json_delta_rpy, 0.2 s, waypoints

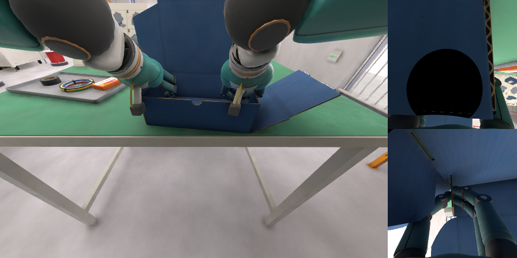R 516 -123 43, 67 -25 -70, 35 94 1, 0, tips 0 -7 146, 12 6 146, -12 7 146. L 533 94 51, 76 -10 -64, 9 99 -4, 17, tips 0 18 143, 12 -19 146, -12 -14 144. Base. Head 0 40. Camera 191 0 196, 77 0 -64, 0 -100 0

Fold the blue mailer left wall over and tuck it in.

{"right": {"position": {"x": 0.7, "y": 0.5, "z": -3.0}, "rotation": {"roll": -0.2, "pitch": 0.5, "yaw": 0.1}, "thumb": {"thumb_x": 0.0, "thumb_y": 20.2, "thumb_z": -10.2}, "index": {"index_x": 0.0, "index_y": -24.8, "index_z": -15.9}, "middle": {"middle_x": 0.0, "middle_y": -13.3, "middle_z": -5.7}}, "left": {"position": {"x": 2.3, "y": 3.4, "z": -7.8}, "rotation": {"roll": 3.0, "pitch": 5.5, "yaw": 0.1}, "grip": 0.12, "thumb": {"thumb_x": 0.0, "thumb_y": -1.3, "thumb_z": -0.2}, "index": {"index_x": 0.0, "index_y": 2.2, "index_z": -0.6}, "middle": {"middle_x": 0.0, "middle_y": 2.1, "middle_z": -0.7}}, "base": {"forward": -0.1, "left": 0.0, "turn_left": 0.0}, "head": {"pan": 0.1, "tilt": 0.0}}
